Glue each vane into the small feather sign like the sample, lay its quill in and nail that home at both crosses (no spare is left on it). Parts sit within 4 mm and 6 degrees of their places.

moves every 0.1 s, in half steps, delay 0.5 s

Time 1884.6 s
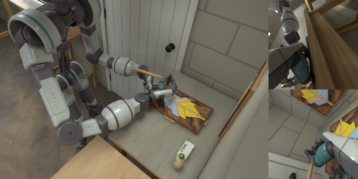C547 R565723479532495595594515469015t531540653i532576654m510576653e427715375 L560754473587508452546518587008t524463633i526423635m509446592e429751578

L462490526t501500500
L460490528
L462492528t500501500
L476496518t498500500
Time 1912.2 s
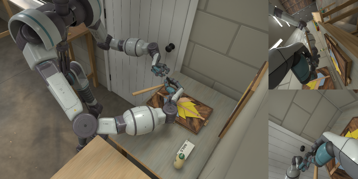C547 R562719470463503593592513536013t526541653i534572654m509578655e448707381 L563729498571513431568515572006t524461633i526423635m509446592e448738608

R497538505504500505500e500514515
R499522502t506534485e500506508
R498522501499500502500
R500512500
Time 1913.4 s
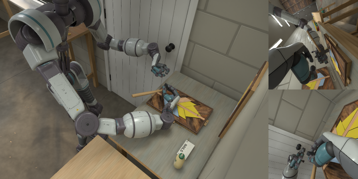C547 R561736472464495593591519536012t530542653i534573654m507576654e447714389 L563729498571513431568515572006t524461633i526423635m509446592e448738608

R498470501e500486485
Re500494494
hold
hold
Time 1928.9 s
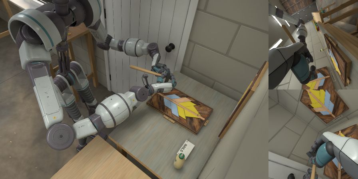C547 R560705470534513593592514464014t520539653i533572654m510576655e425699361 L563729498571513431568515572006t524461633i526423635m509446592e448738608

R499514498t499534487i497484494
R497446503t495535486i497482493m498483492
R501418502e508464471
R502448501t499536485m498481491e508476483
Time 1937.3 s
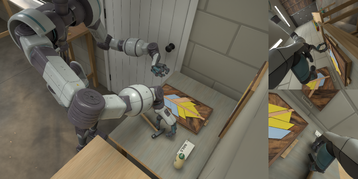C547 R553756406488598486578500437050t517522653i534595654m509589654e461650363 L563729498571513431568515572006t524461633i526423635m509446592e448738607

R500468500502498499500i500497499
R501462504503496497500i499497499e490476488
R498472507506492492500e482480482
R498474507509488487500i500498500
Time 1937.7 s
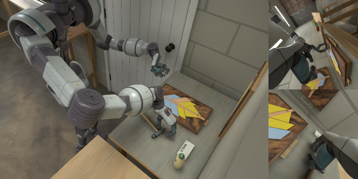C547 R553755406488598486578500437045t521526653i534594656m509589654e461650362 L563729498571513431568515572006t524461633i526423635m509446592e448738608

R499480504509488487500i500499500
R501486504507490489500
R499494504507494494500
hold
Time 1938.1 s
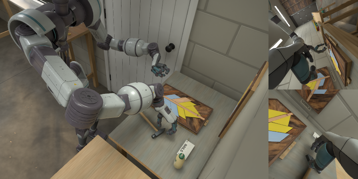C547 R553749407491599487580499439043t521527653i534590655m509589654e458646360 L563729498571513431568515572006t524461633i526423635m509446592e448738608

hold
hold
hold
hold
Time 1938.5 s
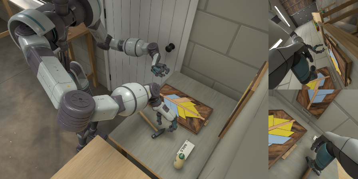C547 R554745408500600492584496445042t521527653i534589655m509589654e453645355 L563729498571513431568515572006t524461633i526423635m509446592e448738608

hold
R500502500
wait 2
R499502498
R497506497498508501500
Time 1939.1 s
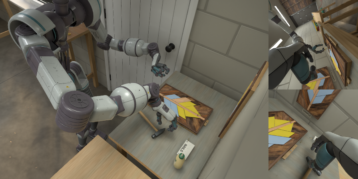C547 R554745408500600493584496445042t521527653i534589655m509589654e452645355 L563729498571513431568515572006t524461633i526423635m509446592e448738608

R494512495497516503500
R493518496495524504500
R492520494495530504500e525516522
R490520495495532504500e528516523
R490518495495530504500e526516524
R493520496495526504500e523518520
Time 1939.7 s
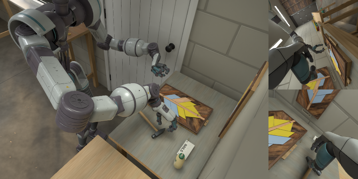C547 R553746408499600492581496442042t521527653i534589655m509589654e453647356 L563729498571513431568515572006t524461633i526423635m509446592e448738608

R497512497497518503500
R498516499499510502500
R498518499
R498518499
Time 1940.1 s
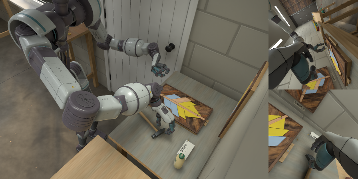C547 R551750406495599490567496426042t521527653i534589655m509589654e458650360 L563729498571513431568515572006t524461633i526423635m509446592e448738608

R500516500
R500512500
hold
hold
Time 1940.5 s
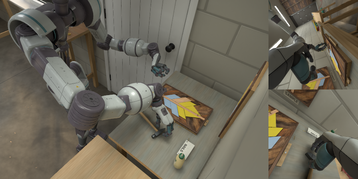C547 R550754406492599489558496419042t521527653i534589655m509589654e461653363 L563729498571513431568515572006t524461633i526423635m509446592e448738608

Rt500501500i500498500m500499500
Rt500504500i500494500m500495500
Rt500508500i500491500m500492500
Rt500511500i500490500m500490500
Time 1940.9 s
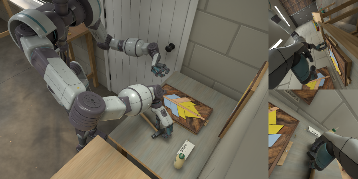C547 R550756406492599489558496419042t521527653i534589655m509589654e461655363 L563729498571513431568515572006t524461633i526423635m509446592e448738608

Rt500511500i500489500m500489500
Rt500510500i500494500m500489500
Rt500508500i500493499m501500500
Rt501505498m500497498
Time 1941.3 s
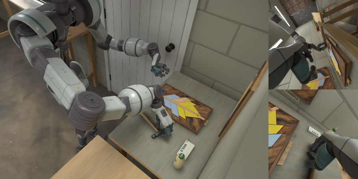C547 R550756406492599490558496419035t521529653i534584655m509585654e461655363 L563729498571513431568515572006t524461633i526423635m509446592e448738608

Rt502518493i498490496m499489494
Rt504529488i497484494m498482492
Rt504533486i497483493m499481491
Rt504534486i497483493
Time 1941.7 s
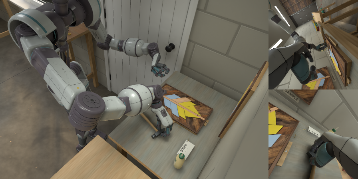C547 R550756406492599489558496419017t521539654i534575655m509577656e461655363 L563729498571513431568515572006t524461633i526423635m509446592e448738608

hold
hold
hold
R499480502
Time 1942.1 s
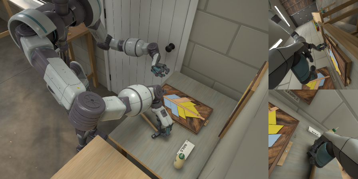C547 R550756406492599489558496419014t521540652i534573654m509576654e461655363 L563729498571513431568515572006t524461633i526423635m509446592e448738608

R499458504502498499500e497472490
R504442513508496493500e484466482
R504440526518494490500e472474475
R502436535527492486500e461480468
R504436541530492483500e454484466
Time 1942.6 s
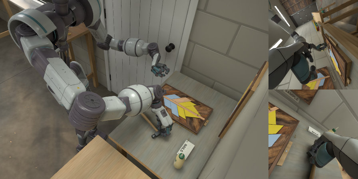C547 R550755406492599489558496419014t521540652i534573654m510576654e460654363 L563729498571513431568515572006t524461633i526423635m509446592e448738608

R504436543532492482500e453490468
R505436544532490482500e454492470
R505446544533490484500e457500473
R505456544532490482500e460508477
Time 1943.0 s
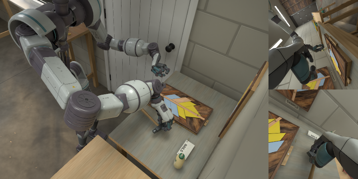C547 R551743411500600500562500421014t522540653i534572654m510575654e455648358 L563729498571513431568515572006t524461633i526423635m509446592e448738608

R504462543532492482500i497485494e460514478
R504470543532492482500e461520482
R507470544532490482500e464522486
R507472544534490482500e467524487
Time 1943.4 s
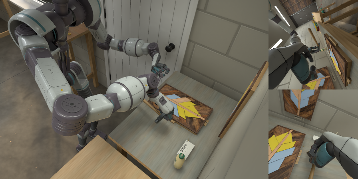C547 R552730422512597523567509427014t521540653i534572654m510576654e446647351 L563729498571513431568515572006t524461633i526423635m509446592e448738608

R505480544534490482500e468532491
R507486544532490482500e471538494
R509488543532492482500e475542499
R507498546534492482500e478550502
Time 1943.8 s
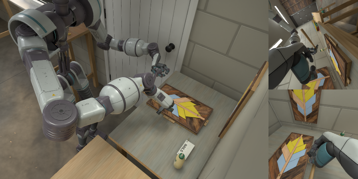C547 R554722432522587545574515434014t521540653i533572654m510576654e439651348 L563729498571513431568515572006t524461633i526423635m509446592e448738608

R507500546534490482500
R507500546532490482500t506535486i498485495m497481492
R507502546532492482500
R507508546532492480500
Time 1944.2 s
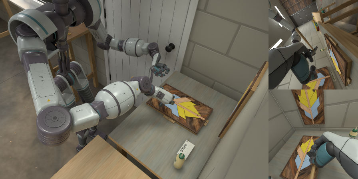C547 R556718442528571565581519444014t520540653i533572654m510576654e433658346 L563729498571513431568515572006t524461633i526423635m509446592e448738608

R507512546534492480500
R508514548534490482500t507534486i497487495m499481492
R508518548532490482500
R508520548530492483500t508533487m499482492
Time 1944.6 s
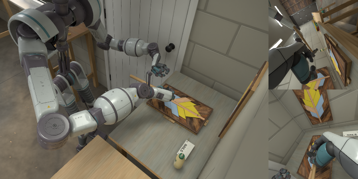C547 R557717453531550581587519454014t520540653i534572654m509576654e430670348 L563729498571513431568515572006t524461633i526423635m509446592e448738608

R505536538527494486500
R505546530522496489500
R503550516
R501544504
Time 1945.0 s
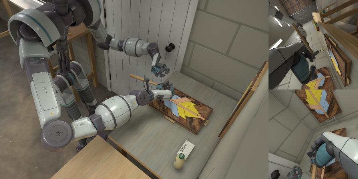C547 R559718464530526592593516466014t519540653i533571654m508577655e427688355 L563729498571513431568515572006t524461633i526423635m509446592e448738608

R500532500
R498526501
R500512500
R500504500t509532487
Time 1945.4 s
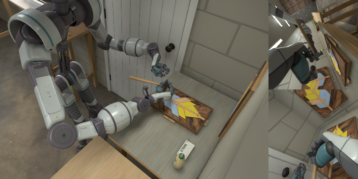C547 R560727470528510596595513471014t519540653i533571654m508577655e425704364 L563729498571513431568515572006t524461633i526423635m509446592e448738608

hold
hold
R500500500502500501500
hold
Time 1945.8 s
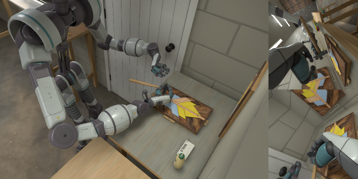C547 R560732470528509596595513471014t519540653i533571654m508577655e425707366 L563729498571513431568515572006t524461633i526423635m509446592e448738608

R500484500t510533487m500481491
R500458500498500501500
R499430498498500499500
R499412498497500497500
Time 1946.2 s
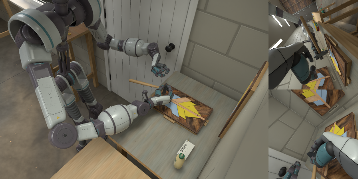C547 R560733470528509596595513471014t519540653i533572654m508577655e425707367 L563729498571513431568515572006t524461633i526423635m509446592e448738607

R500412500497498497500
R499430502
R500458500500500500500
R500482500
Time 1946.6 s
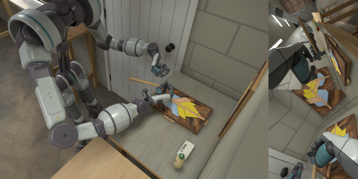C547 R560725470528510595595513471014t520540653i533572654m509577655e425704364 L563729498571513431568515572006t524461633i526423635m509446592e448738607

R500556500
R500670500
R498722501
R500550500502500499500
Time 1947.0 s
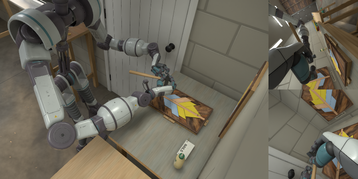C547 R560710470528511595595510471014t520540653i533572654m509577654e427697360 L563729498571513431568515572006t524461633i526423635m509446592e448738607

R503346497t500532487i497484494m498484493
R501300502t500533486e518408440
R495388504t502534486i497483493m499481492e516438464
R496542501e497514505
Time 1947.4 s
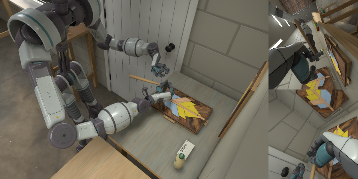C547 R560737470527509596595510472015t525539653i534573654m510576654e425709368 L563730498571514431568515572006t524461633i526423635m509446592e448738608

R502672499t503535485i497482493m499481491
R501714498
R500548500
R502338499t501536485
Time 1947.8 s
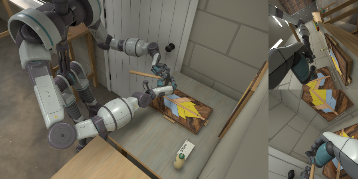C547 R560709470528511595595509471016t525539653i534574655m509577655e427697360 L563729498571513431568515572006t524461633i526423635m509446592e448738607

R499296502e520404440
R494390502t504536486e516436464
R498542501e498514507
R504672499
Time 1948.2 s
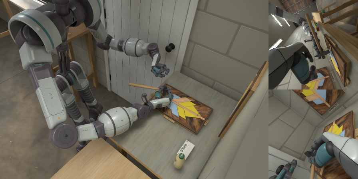C547 R560736470528510596595510472016t526538653i534573655m510577655e424709368 L563729498571513431568515572006t524461633i526423635m509446592e448738608

R502714499
R498548501t504537485
R502334499
R498324501t502537485m498480491e516420447
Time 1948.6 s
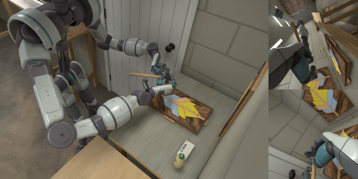C547 R560714470528511595595510471017t524538653i534573654m510578655e426699361 L563729498571513431568515572006t524461633i526423635m509446592e448738608

R495472504e505478488
R496590501e492538521
R502588499e491544526
R503552497
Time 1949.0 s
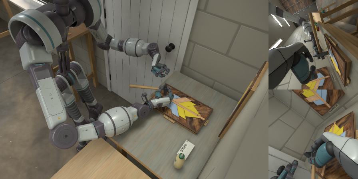C547 R561723470528509596595509471017t524537653i534572654m510578655e425705364 L563729498571513431568515572006t524461633i526423635m509446592e448738608

R498536501
R496522501
hold
Rt504537485
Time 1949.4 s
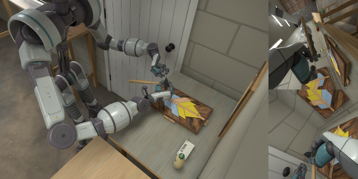C547 R560727470528510596595510471017t524537653i534572654m510578655e425706365 L563729498571513431568515572006t524461633i526423635m509446592e448738608

hold
hold
hold
hold
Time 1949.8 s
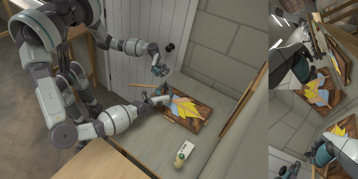C547 R560732470528510596595509471017t524537653i534572654m510578655e424708367 L563729498571513431568515572006t524461633i526423635m509446592e448738608

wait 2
R502498499
hold
Rt505537485
hold
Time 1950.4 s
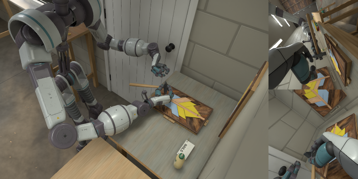C547 R560732470528510596595509471017t524537653i534572654m510578655e424708367 L563729498571513431568515572006t524461633i526423635m509446592e448738608

hold
R500476500502500506500
R500452500505500511500
R502430499506500515500
R502428499507500517500
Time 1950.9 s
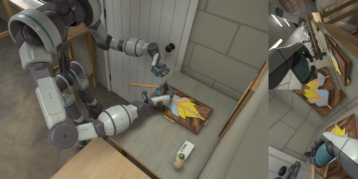C547 R560732470528510596595509471017t525537653i534572654m510578655e425707367 L563729498571513431568515572006t524461633i526423635m509446592e448738608

R502434501506500515500
R500454500503500512500
R500476500
R500512500
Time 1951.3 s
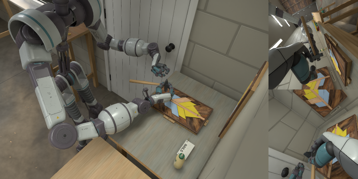C547 R560724470528509596594516471017t524537653i534572654m510578655e426702363 L563729498571513431568515572006t524461633i526423635m509446592e448738608

R502630499
R500734500502500501500t505537485
R498604501502500501500
R502354499
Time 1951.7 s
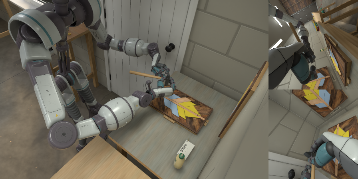C547 R560713470527509596593524472017t525537653i534572654m510578655e429694359 L563729498571513431568515572006t524461633i526423635m509446592e448738608

R499330502t497538485e503432455
R495472504e503482491
R494592502e497534520
R502586499e496538522
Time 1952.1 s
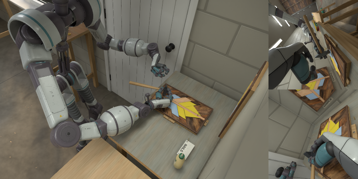C547 R561740470526507596593524473018t530536653i534572654m510577655e429704366 L563729498571514431567515572006t524461633i526423635m509446592e448738608

R504548499t502538485e498518515
R498538501
R498518501t504538485
R498506501
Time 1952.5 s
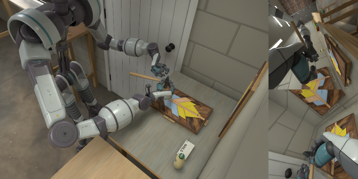C547 R560728470527509596593525472018t527537653i534572654m510577655e428700362 L562730498571514431567516572006t524461633i526423635m509446592e448738608

hold
hold
Rt505538485 L500500500
hold
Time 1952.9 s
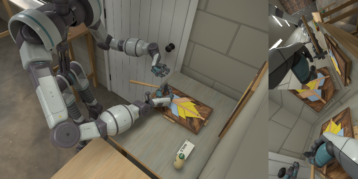C547 R560736470527508596593524472018t526537653i534572654m510578655e428703365 L563729498571513431568515572006t524461633i526423635m509446592e448738608

hold
R500482500
R500456500t506538485i496483493m498480491
R500428500
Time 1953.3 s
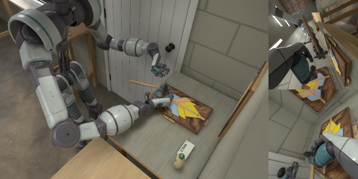C547 R560736470527508596593524472018t527537653i534572654m510578655e428703365 L563729498571513431568515572006t524461633i526423635m509446592e448738608

R498414501
R498416501e508460477
R498434501e509464481
R500460500e507478488
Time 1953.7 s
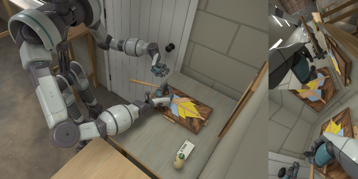C547 R561732470527508596593524472017t527537653i533572654m509577655e428702364 L563729498571513431568515572006t524461633i526423635m509446592e448738608

Re505490494
R502578499t506538484
R502706499
R496684501
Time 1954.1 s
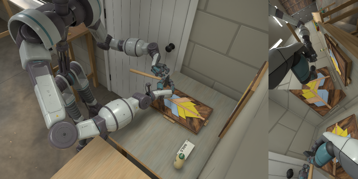C547 R560716470527509596593524472017t529537653i532573654m509576655e429695360 L563729498571513431568515572006t524461633i526423635m509446592e448738608

R498454501i498481492m499485492
R502300499t499538485m499485493e504420449
R499336502e509428460
R495494504e503490495
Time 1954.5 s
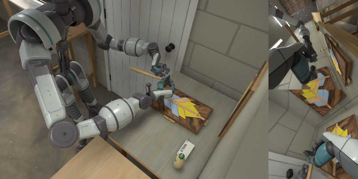C547 R561733470526509596593524472016t532537653i532573654m509574654e429701364 L563729498571513431568515572006t524461633i526423635m509446592e448738608

R500660500
R504722499t498537485
R499554498
R502322499t492537485i499483493m499484492e501436456
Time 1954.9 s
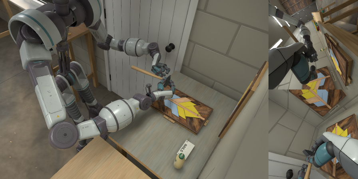C547 R560713470527509596593524472016t535537653i532573654m509574654e429694359 L563728498571513431568515572006t524461633i526423635m509446592e448738607

R499302502e506420450
R493420504e506460477
R498604501t495537485e496538522
R505730496502500501500t498537485m498482491e495592562
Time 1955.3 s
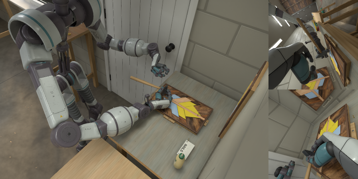C547 R561739470527507596593525472016t537537653i532573654m509574654e428704365 L563729498571514431567515572006t524461633i526423635m509446592e448738608

R501644498
R498402501t501537485
R498294501t494538485m499483492
R495358504
